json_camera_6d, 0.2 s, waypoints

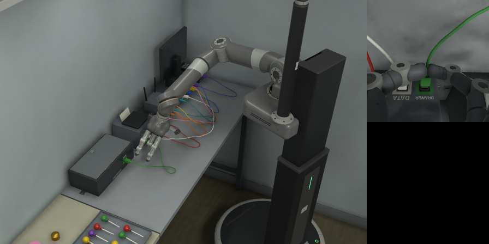R -146 106 2333, -28 73 62, -41 50 -77, 0, tips 0 -13 158, 30 107 170, 0 8 160, -30 107 169. Base. Camera 1523, 1 -80 -60
{"arm": {"position": [-0.146, 0.106, 2.333], "rotation": [0.869, 0.470, -0.157, -0.407, 0.498, -0.766], "gripper": 0.000, "thumb": [0.000, -0.013, 0.158], "index": [0.030, 0.107, 0.170], "middle": [0.000, 0.008, 0.160], "ring": [-0.030, 0.107, 0.169]}, "base": [0.000, 0.000, 0.000]}

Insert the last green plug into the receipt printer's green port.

{"arm": {"position": [-0.149, 0.104, 2.335], "rotation": [0.868, 0.472, -0.153, -0.406, 0.500, -0.765], "gripper": 0.000, "thumb": [0.000, -0.010, 0.156], "index": [0.030, 0.107, 0.170], "middle": [0.000, 0.003, 0.158], "ring": [-0.030, 0.108, 0.169]}, "base": [0.000, 0.000, 0.000]}
